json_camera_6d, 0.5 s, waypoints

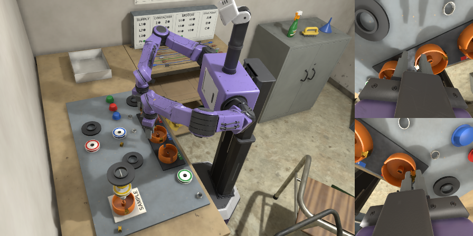R -189 -54 1468, -9 73 68, -93 -30 19, 11. L -135 76 1342, -9 72 68, 24 -65 72, 28. Base. Camera 1078, 9 -73 -68
{"right": {"position": [-0.189, -0.054, 1.468], "rotation": [-0.346, 0.619, -0.706, -0.934, -0.302, 0.192], "gripper": 0.011}, "left": {"position": [-0.135, 0.076, 1.342], "rotation": [-0.968, -0.224, 0.114, 0.236, -0.653, 0.720], "gripper": 0.028}, "base": [0.000, 0.000, 0.000]}

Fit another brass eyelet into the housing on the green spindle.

{"right": {"position": [-0.138, -0.020, 1.440], "rotation": [-0.866, 0.283, -0.413, -0.492, -0.630, 0.600], "gripper": 0.000}, "left": {"position": [-0.214, 0.084, 1.334], "rotation": [-0.405, -0.651, 0.642, 0.910, -0.218, 0.354], "gripper": 0.028}, "base": [0.000, 0.000, 0.000]}
